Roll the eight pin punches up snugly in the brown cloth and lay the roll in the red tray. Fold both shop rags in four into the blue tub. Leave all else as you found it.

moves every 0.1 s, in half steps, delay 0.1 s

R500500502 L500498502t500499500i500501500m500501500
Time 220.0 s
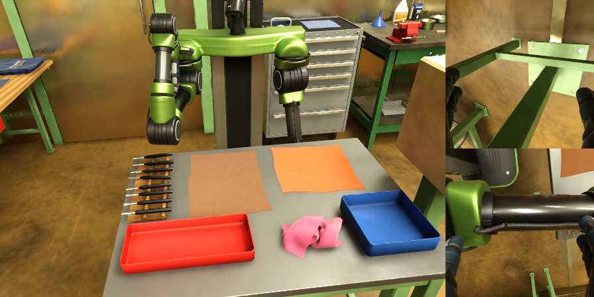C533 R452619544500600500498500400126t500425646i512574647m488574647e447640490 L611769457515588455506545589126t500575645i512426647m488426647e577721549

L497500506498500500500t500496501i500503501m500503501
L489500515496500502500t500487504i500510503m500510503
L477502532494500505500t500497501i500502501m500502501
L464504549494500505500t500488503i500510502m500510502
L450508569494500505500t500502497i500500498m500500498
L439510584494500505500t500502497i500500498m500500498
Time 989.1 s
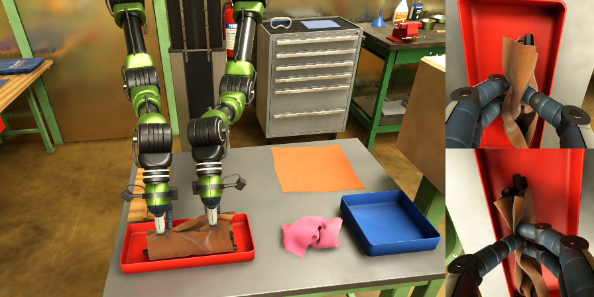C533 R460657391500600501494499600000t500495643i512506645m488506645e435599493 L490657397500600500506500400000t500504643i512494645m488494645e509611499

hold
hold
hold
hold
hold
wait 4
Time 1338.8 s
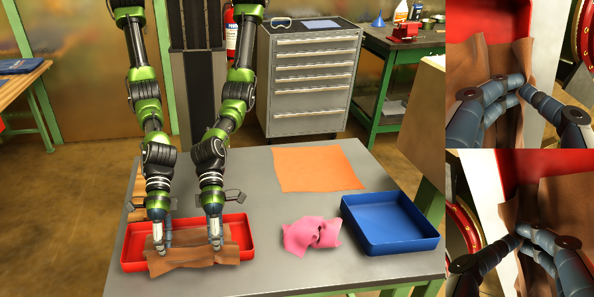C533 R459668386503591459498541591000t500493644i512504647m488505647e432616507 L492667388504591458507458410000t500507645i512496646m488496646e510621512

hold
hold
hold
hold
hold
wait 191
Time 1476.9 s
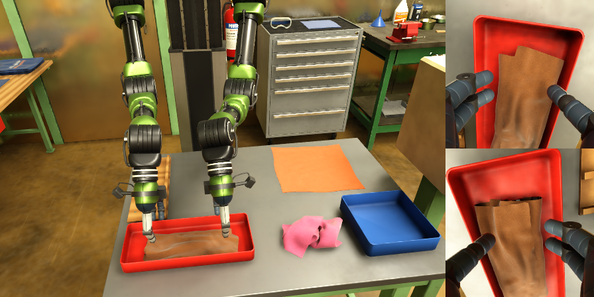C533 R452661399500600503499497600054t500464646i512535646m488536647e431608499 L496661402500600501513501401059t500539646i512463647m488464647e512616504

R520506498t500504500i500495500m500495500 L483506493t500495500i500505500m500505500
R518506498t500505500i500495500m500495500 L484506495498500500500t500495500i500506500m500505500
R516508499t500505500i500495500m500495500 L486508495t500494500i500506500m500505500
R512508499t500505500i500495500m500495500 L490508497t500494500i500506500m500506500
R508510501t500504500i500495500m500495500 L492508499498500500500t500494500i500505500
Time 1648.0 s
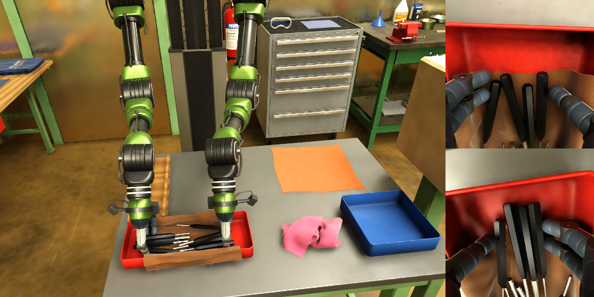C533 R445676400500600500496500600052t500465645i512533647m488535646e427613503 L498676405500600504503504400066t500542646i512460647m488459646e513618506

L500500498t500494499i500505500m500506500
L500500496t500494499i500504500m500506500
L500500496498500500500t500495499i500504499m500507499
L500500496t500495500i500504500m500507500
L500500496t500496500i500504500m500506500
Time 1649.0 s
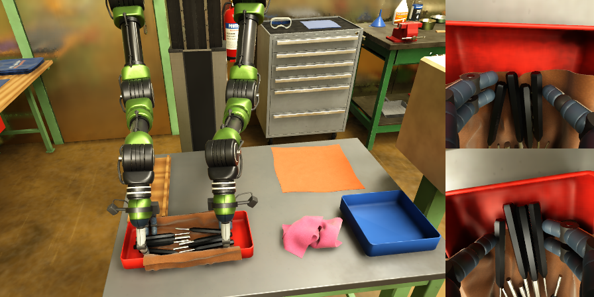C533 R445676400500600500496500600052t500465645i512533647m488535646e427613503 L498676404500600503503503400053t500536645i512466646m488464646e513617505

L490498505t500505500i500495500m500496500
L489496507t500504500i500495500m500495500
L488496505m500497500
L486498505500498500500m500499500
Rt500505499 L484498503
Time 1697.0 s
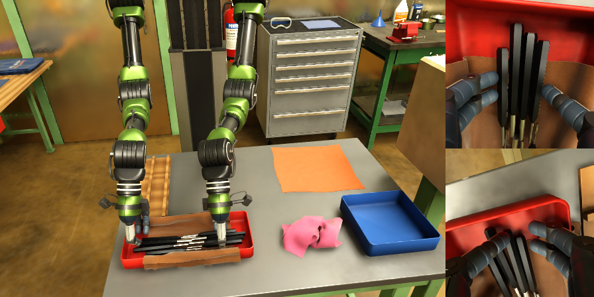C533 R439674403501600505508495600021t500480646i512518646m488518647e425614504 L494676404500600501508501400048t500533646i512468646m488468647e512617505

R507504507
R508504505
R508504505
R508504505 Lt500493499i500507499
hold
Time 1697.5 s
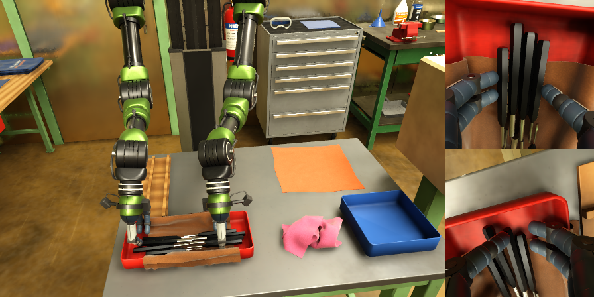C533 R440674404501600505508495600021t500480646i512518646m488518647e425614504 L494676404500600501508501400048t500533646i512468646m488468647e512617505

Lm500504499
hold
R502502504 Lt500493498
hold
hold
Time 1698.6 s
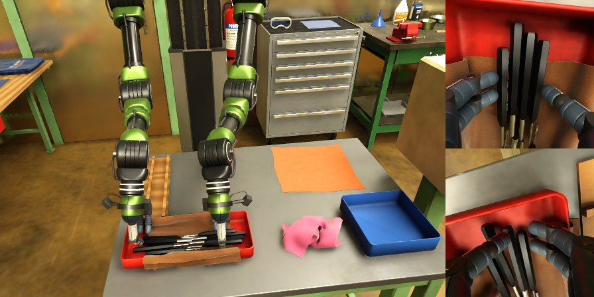C533 R440674404501600505508495600020t500480646i512518646m488518647e426614504 L494676404500600501508502400048t500533645i512468646m488468646e512617505

R508500503 Lm500503500
R508500503
R508500503 Lt500494500
R510498503t500499500 Lm500504500
R510498503
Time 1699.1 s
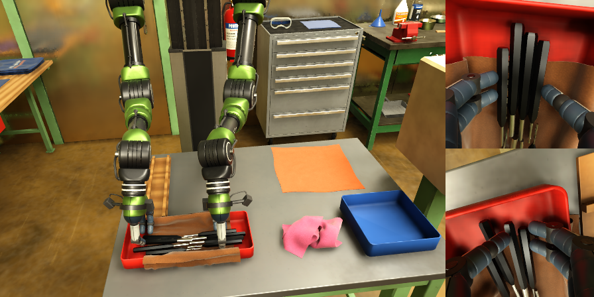C533 R442675404501600506508494599020t500480646i512518646m488518647e426613504 L495676404500600502508502400048t500533645i512468646m488468647e512617505

R510498503
R508498501t500501500
R508498501
R508498501
R508498501
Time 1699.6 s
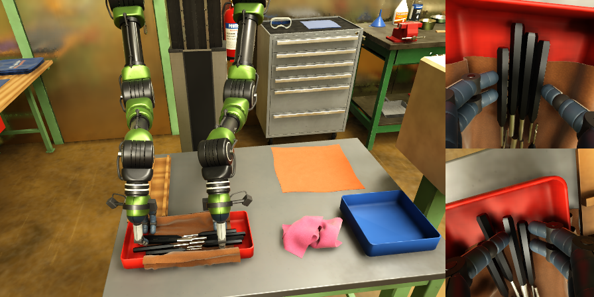C533 R444674404501600506508494599021t500480646i512518646m488518647e427613503 L494676404500600501508501400048t500533646i512468646m488468647e512617505

R506498501
R504496502
R502494502498500500500 Lm500504499
R500490500496500500500 Lt500494498
R498490500494500501500
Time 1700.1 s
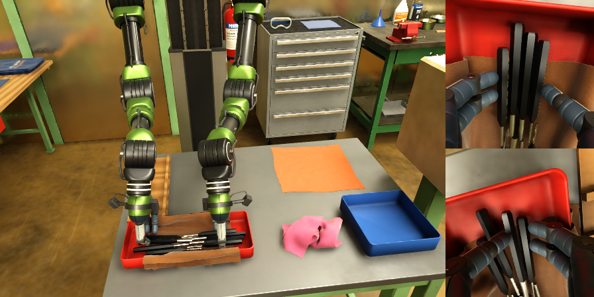C533 R445674404501600506508494600021t500480646i512518646m488518647e428613503 L494676404500600501508501400048t500533646i512468646m488468647e512617505

R496488498494500501500
R494492499 Lt500494499
R492494495
R487498493
R483498491
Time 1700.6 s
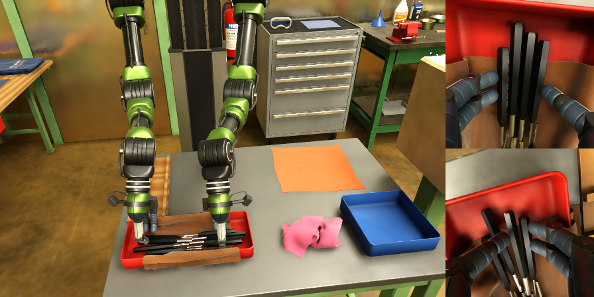C533 R444673403500600503508497600021t500480646i512518646m488518647e427614504 L494676404500600502508502400048t500533645i512468646m488468646e512617505

R479498490 Li500508500
R479498490 Lt500494500
R479498492
R481498494
R484498495 Li500507499
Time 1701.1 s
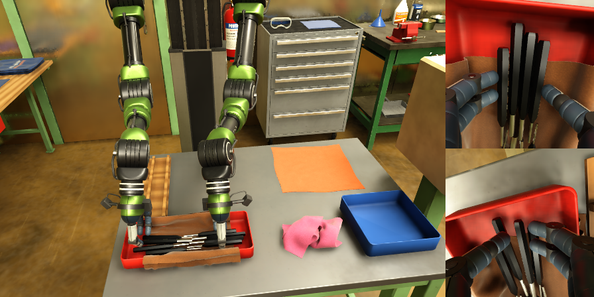C533 R441673401500600503508497600021t500480646i512518646m488518647e426612502 L494676404500600502508502400048t500533646i512468647m488468646e512617505

R488498495
Lt500493499i500507498
hold
hold
Lm500504500
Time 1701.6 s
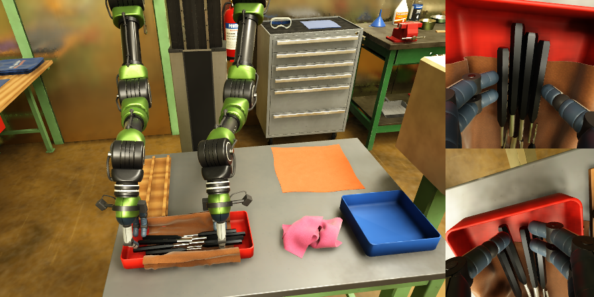C533 R438673400501600503508497600021t500480646i512518646m488518647e425612501 L494676404500600502508502400048t500533646i512468647m488468646e512617505

hold
hold
R496498502502498500500
R492498501504496500500
R486498501504494500500
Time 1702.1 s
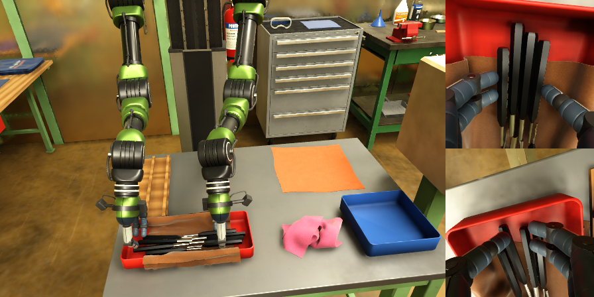C533 R438673400500600503508497600021t500480646i512518646m488518647e425612501 L494676404500600501508501400048t500533646i512468647m488468647e512617505

R484498499506494499500
R484500501506494499500
R486498499506494499500
R490500501506496499500 Lt500493498
R496500500508498499500
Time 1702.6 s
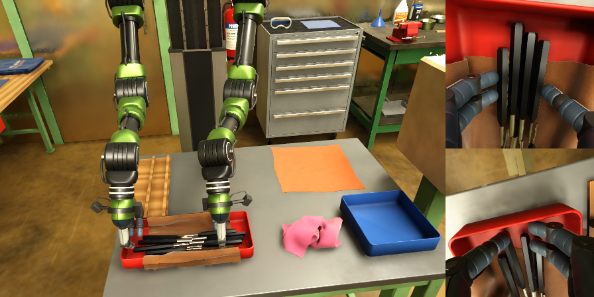C533 R435673400500600507504493600021t500480646i512518646m488518647e424610499 L494676404500600501508501400048t500533646i512468647m488468647e512617505

R498502502508498501500
R500504502508498501500 Lt500494499m500504499
R500504502508500501500
R500506502510500499500
R500508502510500499500
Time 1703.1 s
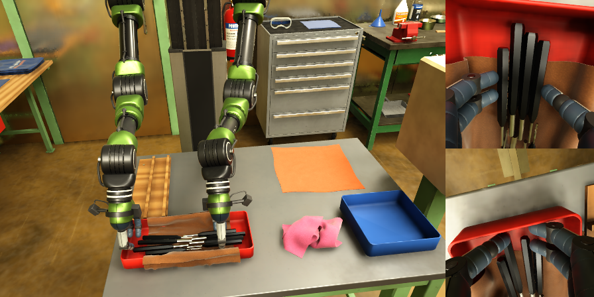C533 R435673399500599512502488599020t500481646i512518646m488518647e424606496 L494676404500600501508501400048t500533645i512468647m488468647e512617505

R500508502510500499500
hold
R500498504
R501498508 Li500506499m500503500
Lt500494500
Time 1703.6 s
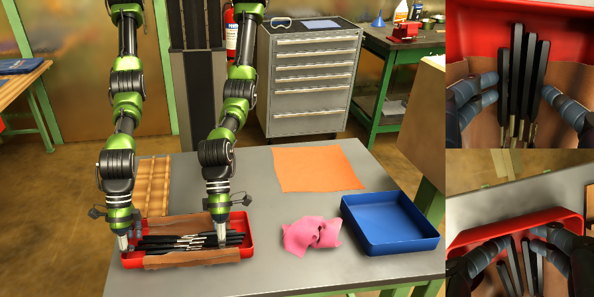C533 R435674399501598518503482598021t500481646i512519647m488518647e424601492 L494676403500600501508501400048t500533645i512468646m488468646e512617505

R503498508
R505500506
R506500505
R508500503
R510498503
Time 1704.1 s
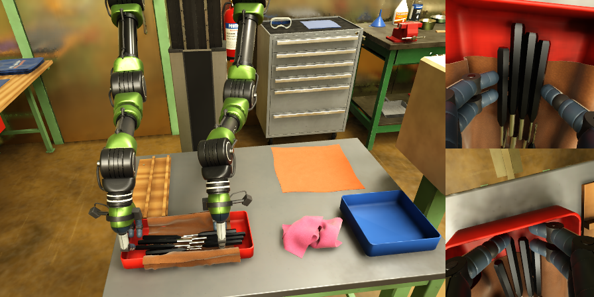C533 R435674400501598518503482598020t500481646i512519647m488518647e424602493 L494676404500600501508501400048t500533646i512468646m488468647e512617506

R510498503
R508498503 Lt500495499
R506498503
Lm500503499
hold
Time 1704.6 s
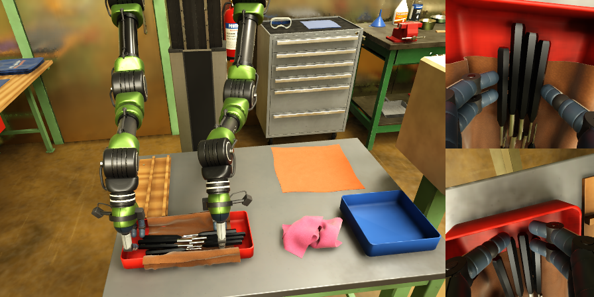C533 R437674400501598518503482598021t500481646i512519647m488518646e425602492 L494676404500600501508501400048t500533646i512468646m488468647e512617506

hold
hold
hold
Li500505500m500503500
hold
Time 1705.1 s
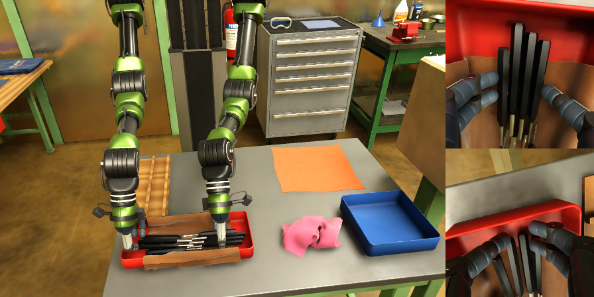C533 R437674400501598518503482598021t500481646i512519647m488518646e425602492 L494676404500600501508501400048t500533646i512468646m488468646e512617506

hold
R498498504502500500500 Lt500496499i500506499
R497498506
R495498508504500500500
R495500508504500500500
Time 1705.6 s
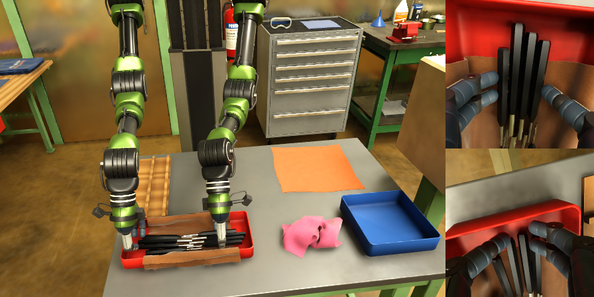C533 R437674400501598518503482598021t500481646i512519647m488518646e425601492 L494676404500600501508501400048t500533645i512468647m488468646e512617506

hold
R501500506 Li500505499
R506498503 Lt500496500
R510498503502500500500
R512498503
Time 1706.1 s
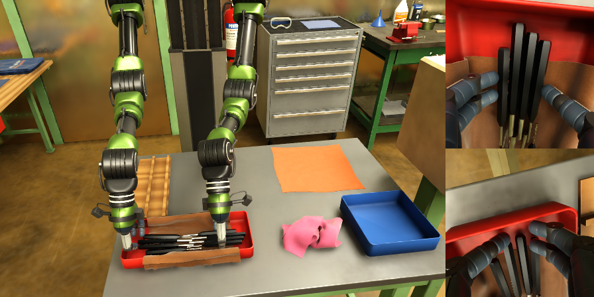C533 R437674401501598520503480598020t500481646i512519647m488518646e425601492 L494676404500600501508501400048t500533645i512468647m488468646e512617505

R514498503
R514500503
R514500503m500501501
R514500503
R512498503502500500500m500502501
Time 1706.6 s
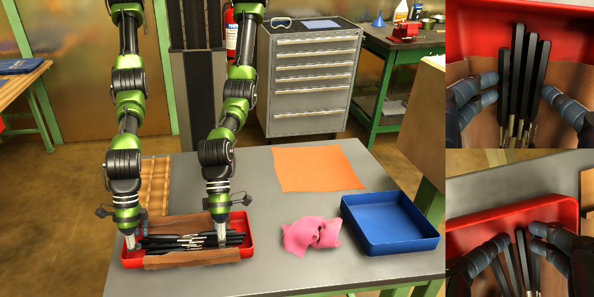C533 R439675401501598521503479598020t500481646i512519647m488518646e426599491 L494676404500600501508501400048t500533646i512468646m488468646e512617506

R510498503
R506496503
R502492504498500500500m500502500 Li500504499
R497488506496500500500m500501500
R495484506494500501500m500499500 Li500504500
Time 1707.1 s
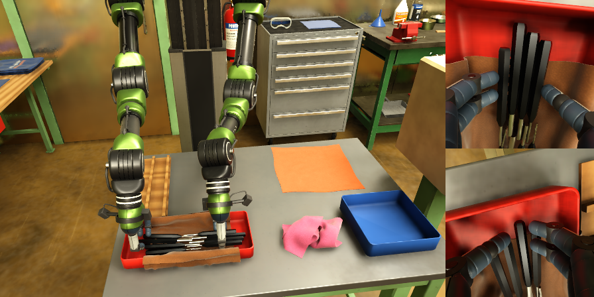C533 R441674401501598522503478598021t500481646i512519647m488519647e427597490 L494676404500600501508501400048t500533646i512468646m488468646e512617506

R490484505
R489488507498502500500 Li500504500
R489492507502502500500 Lm500503500
R487496511504504500500
R487498513506504499500t500501500i500499500
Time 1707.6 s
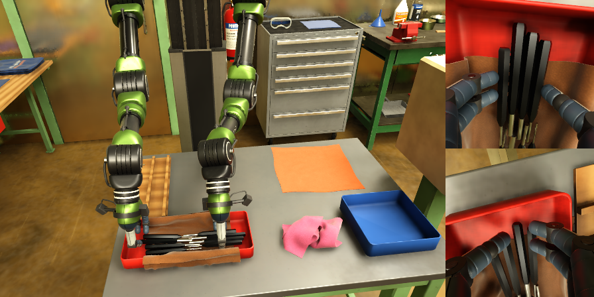C533 R440672401501598520503480598021t500481646i512519647m488518647e426602493 L494676404500600501508501400048t500533646i512468647m488468647e512617506

R485498513506504499500
R487498513506504499500
R489498511506506499500 Li500503500
R491498511
R495498506504504502500
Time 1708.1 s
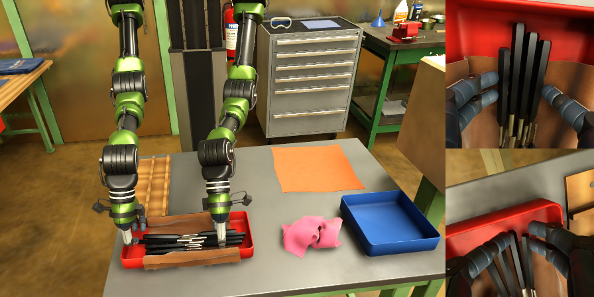C533 R437672404502597524506476597019t500481646i512518646m488518647e425602493 L494676404500600501508501400048t500533646i512468647m488468647e512617505

R496500504
R500504502502500500500
R500506504502500500500
R500506502 Li500504499
R500506502502500500500
